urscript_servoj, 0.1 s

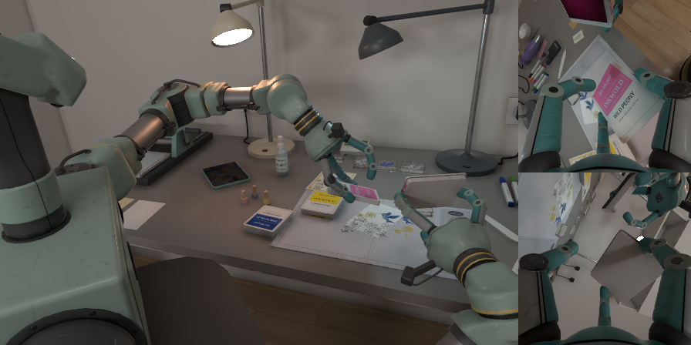R joints 41 -7 4 91 -140 95 104, 613 33 909, 34 94 -1, 2 1 100, 100, tips 0 -51 147, 54 32 146, -53 31 146. L joints 103 56 -94 105 -95 60 -118, 571 183 914, 42 -55 -72, -85 -52 -11, 75, tips 0 55 146, 20 -12 142, -48 -32 146. Torso joints 184. Camera 128 -442 1309, 30 85 -43, 92 -37 -8
servoj([0.7143, -0.1258, 0.0722, 1.5857, -2.4387, 1.6648, 1.8188]) # right
rq_move(75) # right
set_thumb([0.000, -0.051, 0.147]) # right
set_index([0.054, 0.032, 0.146]) # right
set_middle([-0.053, 0.031, 0.146]) # right
servoj([1.8054, 0.9725, -1.6445, 1.8359, -1.6531, 1.0412, -2.0655]) # left
rq_move(121) # left
set_thumb([0.000, 0.055, 0.146]) # left
set_index([0.020, -0.012, 0.142]) # left
set_middle([-0.048, -0.032, 0.146]) # left
set_torso([0.184])

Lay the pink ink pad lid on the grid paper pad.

rq_move(103) # right
set_index([-0.001, 0.024, 0.133]) # right
set_middle([0.001, 0.023, 0.133]) # right
servoj([1.8092, 0.9726, -1.7462, 1.8764, -1.7532, 1.1257, -2.2487]) # left
rq_move(148) # left
set_thumb([0.001, 0.036, 0.144]) # left
set_middle([-0.026, -0.004, 0.141]) # left
